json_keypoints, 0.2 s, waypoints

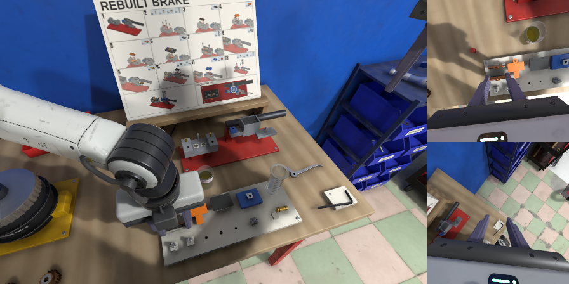R 448 -347 285, 18 -18 -97, -71 -70 0, 50. L 305 84 37, 4 1 -100, 29 -96 0, 45. Base. Head 0 48. Camera 149 0 481, 67 0 -74, 0 -100 0
{"right": {"points": [426.0, -325.2, 400.6, 472.6, -322.7, 284.7, 423.1, -371.8, 284.7]}, "left": {"points": [300.3, 83.0, 157.0, 314.5, 52.8, 37.2, 296.0, 114.8, 36.9]}, "base": [0.0, 0.0, 0.000], "head": [0.000, 0.836]}

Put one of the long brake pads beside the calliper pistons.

{"right": {"points": [425.9, -325.1, 400.7, 472.6, -322.6, 284.8, 423.0, -371.7, 284.8]}, "left": {"points": [300.4, 83.0, 157.0, 313.0, 57.5, 37.2, 297.4, 109.9, 36.9]}, "head": [-0.001, 0.836]}
